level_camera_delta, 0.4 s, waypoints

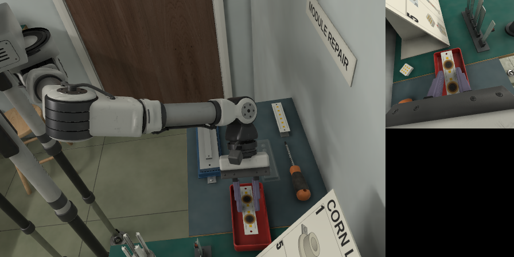R 20 697 428, -1 77 -64, -100 -1 1, 29. Camera 759, -11 70 71, 99 16 0

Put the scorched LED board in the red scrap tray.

R501501498500500500496
